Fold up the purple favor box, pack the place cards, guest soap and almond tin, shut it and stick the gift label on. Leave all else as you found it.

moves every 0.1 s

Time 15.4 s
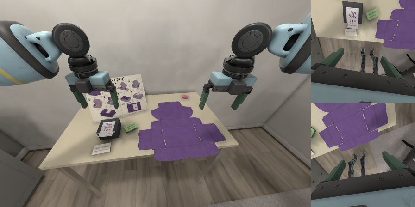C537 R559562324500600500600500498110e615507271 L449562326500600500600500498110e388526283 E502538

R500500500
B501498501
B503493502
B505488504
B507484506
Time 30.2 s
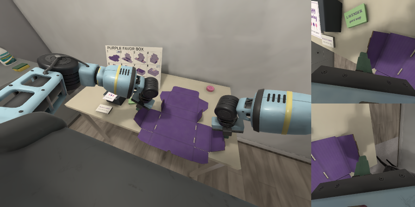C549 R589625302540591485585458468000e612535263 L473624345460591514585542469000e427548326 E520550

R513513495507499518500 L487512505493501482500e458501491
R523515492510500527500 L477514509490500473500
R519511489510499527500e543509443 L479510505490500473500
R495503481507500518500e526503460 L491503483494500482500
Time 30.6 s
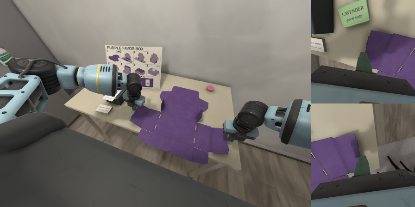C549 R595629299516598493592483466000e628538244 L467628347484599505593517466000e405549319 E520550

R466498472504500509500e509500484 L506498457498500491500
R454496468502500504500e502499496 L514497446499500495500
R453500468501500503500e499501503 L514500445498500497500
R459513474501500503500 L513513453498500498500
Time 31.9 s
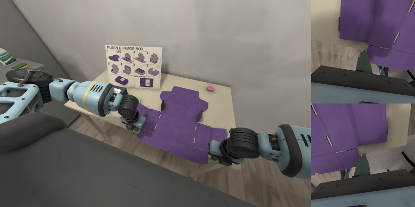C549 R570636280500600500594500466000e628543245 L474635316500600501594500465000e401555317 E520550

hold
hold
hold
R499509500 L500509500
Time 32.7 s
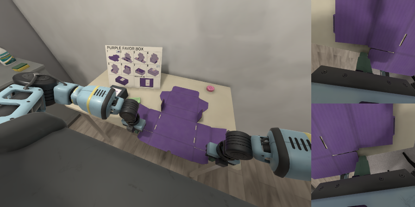C549 R569642280500600501594500465000e627547246 L474641316500600500594500466000e402559316 E520550

R493502502 L507502497
R492502502 L506501498
R493501502 L503499499
R493497502 L503495499499500499500
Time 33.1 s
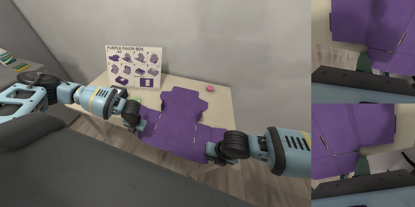C549 R569642280502600500594498465000e626548247 L475641316499600501594501466000e404558318 E520550

R493491502500499502500 L504489499499500500500
R492483503499499498500e495486509 L507482498501500502500
R490478504498500495500 L510478496502501505500
R486477505497500493500 L513478495503501508500
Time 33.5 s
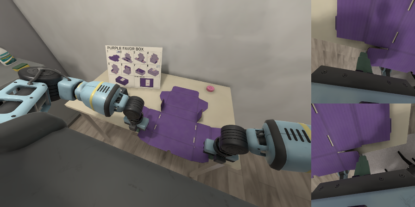C549 R567634281509600497593491465000e624543251 L476634316491600503593509466000e407555320 E520550

R486481505497500494500 L514482495503500507500
R498501500501499503500 L502501499499500497500
R512521495505499513500 L488521504495500487500
R512528495506500517500 L488528504493500483500
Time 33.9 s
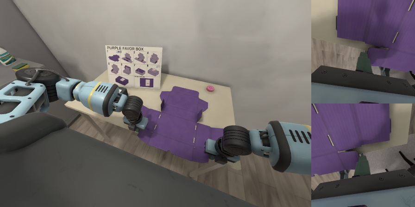C549 R568637280501600500594499465000e625544249 L475636316498600500594502466000e406556319 E520550

R505522498506500516500 L496522502494500483500
R498511501506500516500e514509474 L503512500494500483500
R492500504507499517500e512504476 L508501497494500483500
R490492504507499519500e512503473 L510491496493500481500
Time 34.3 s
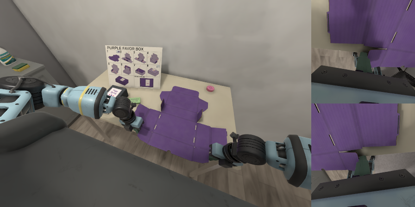C549 R567641281476597509591525467000e632548237 L476640315524597491591475467000e394559312 E520550

R488486503507500520500e512502472 L511486495492501480500
R486483504508500520500 L514483494493501480500
R484483506507500517500 L516483493494500483500
R485484507504500510500 L516484495496500490500e498496499
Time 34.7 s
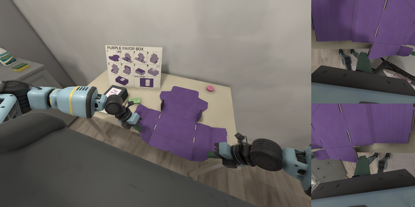C549 R561633283452586518580552470000e637550226 L482633313548586482581449471000e386558306 E520550

R484486506 L515487494
R484489506499500499500 L516489494500500501500
R484492505498500496500 L516492494501500504500
R481494506497500493500 L518495493503500507500
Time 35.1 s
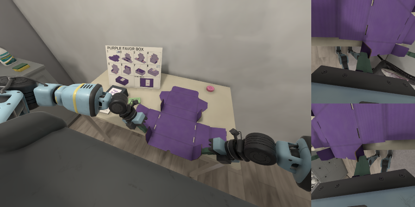C549 R554629286454587517582549470000e635548231 L489629311546587483582451470000e391557310 E520550

R479497508497500491500 L520498492504500509500
R478502509496500490500e479495540 L521502492504500510500
R478507509496500490500e475496542 L522506492504500511500
R479511508496500489500 L521511493504500511500
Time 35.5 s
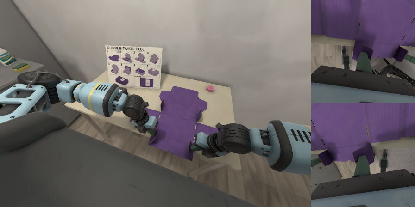C549 R545630289466593512588536468000e626547248 L498629308533594488588465468000e406558318 E520550

R482515506496500489500 L519515493504500510500e541506514
R485517505496500490500 L515517494504500510500e539504511
R489519504496500490500 L511519495504500510500
R493517502497500492500 L507516497503500508500
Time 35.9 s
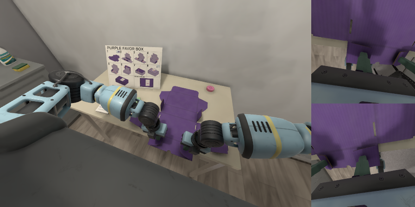C549 R539637291482598506592519466000e613549262 L504637305518598494592481466000e423561323 E520550

R497513501499500495500 L503512499502500505500
R499507500 L501507500
R500503500500500499500 L499502500500500501500
R503493499498500497500 L496492501500500503500
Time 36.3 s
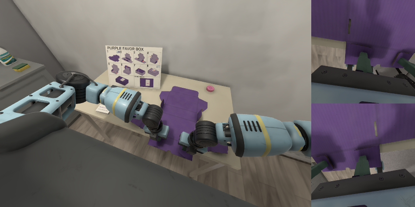C549 R538639291488599505593513466000e610550265 L505639305512599496593487466000e427562324 E520550

R508481497497500495500 L491480503501500505500
R517472494498500494500 L483472507503500506500
R525471491498500494500e513473490 L476471509503500507500
R530467493498499495500e517469484 L475466509502502506500e484473501
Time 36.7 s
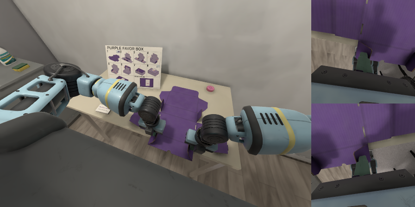C549 R547627288497600501594503466000e613541263 L497627308503600499594497465000e424555324 E520550

R531463498498495496517 L481463508502506505500e487472500
R524471510498486499500 L499473503503515504500e505479503
R515485521498476501527 L517488496504524503500e523489506
R511494528499472501500 L527497493504528502500e534495506
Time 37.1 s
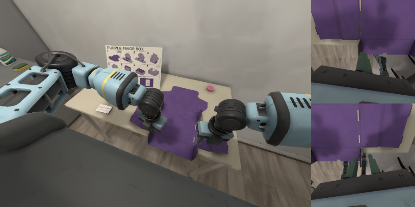C549 R556617294497600498600502491033e618532257 L499617308499600504581504441000e425546326 E520550

R509495532500471502517 L531498493504528502500
R509496532499471502500 L531501491505528502500
R509496532499471502517 L531502490505528502500
R509498532499471502500 L530506490504528502500
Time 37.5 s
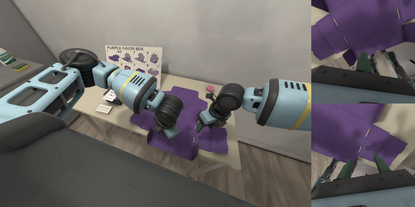C549 R560615308495600495594507534064e615534260 L512618304498599512548511413000e442545327 E520550

R509500532499471502517 L530509490504528501500
R510502531499471502500 L529511490504528501500e533501495
R510504531500471502517 L529511490504528502500e533500494
R510505532500471502500 L528513490504528502500e530502493
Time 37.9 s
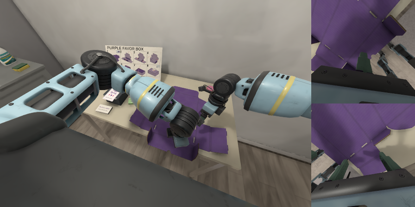C549 R564616322494599491570511571095e610539265 L525623300502598517507517402000e458545325 E520550

R510505532499471501517 L526516490504529501500e528505492
R510505531499471501500 L523519491504528501500
R509505528500473502500 L519520492504526501500
R506502518500484501500 L512513496503516501500
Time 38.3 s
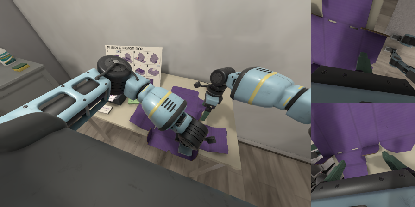C549 R567618335494599487536514592110e600544272 L535630296507598521468522408000e469548321 E520550

hold
R500500500501499500500
hold
hold
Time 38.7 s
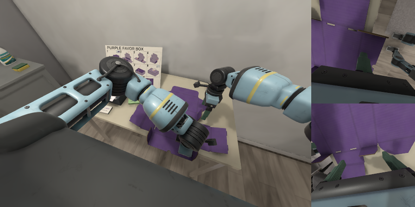C549 R568618336495599487534514593110e598545273 L535631296507597521466523409000e470549321 E520550

R499514501e494505504 L499515500
R499528502 L499529501
R498535502500499499500 L499530501
R499531501 L500522501500499499500
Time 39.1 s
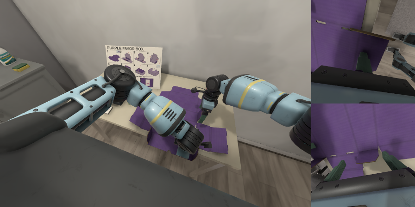C549 R567628336495599487534514593110e595550274 L535640297507597521466522408000e470555319 E520550

R498518496 L500512500
R498507493 L500511500
R499501494500500501500
R499498495
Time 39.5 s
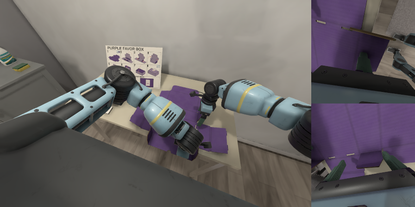C549 R567633334495599488534513593110e596553274 L535641297508597522467523409000e470556320 E520550

R497492492
R495487489
R494485485e511485496
R493485481
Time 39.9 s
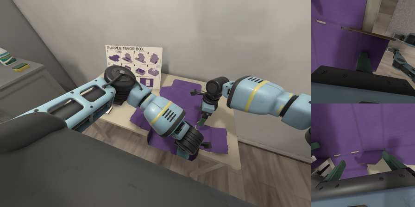C549 R565626331496599490534511593110e601548272 L535641297508597522467523408000e471555320 E520550

R492488477
R491491475497499501489
R492496475497497501500
R494500477496494501481
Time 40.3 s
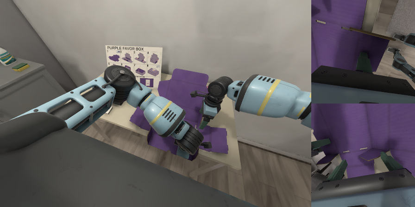C549 R562621323497599490531510595093e607543268 L535641297508597522467523409000e471556320 E520550

R496505478496488501500
R498509478496483501489
R500512480496482500500
R501514485497482500500e501503499
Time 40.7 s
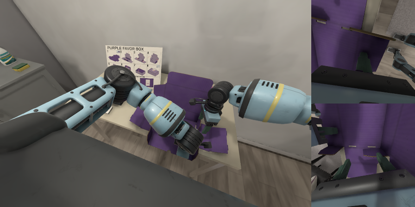C549 R562622316499599489512511599078e610542266 L535641297508597522467524409000e471556320 E520550

R500515490497486501500
R500516493496490501500 L500508498
L499496488
L498483475499500500500e508490498
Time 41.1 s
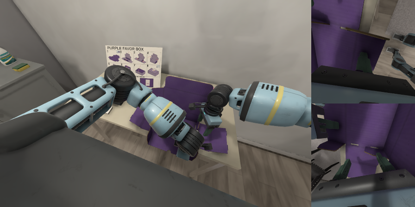C549 R562623313501599489497511599076e610542265 L534639293508597522467523408000e471555320 E520550

L499482463e516491494
L503488458501500500500
L519495463
L532498474
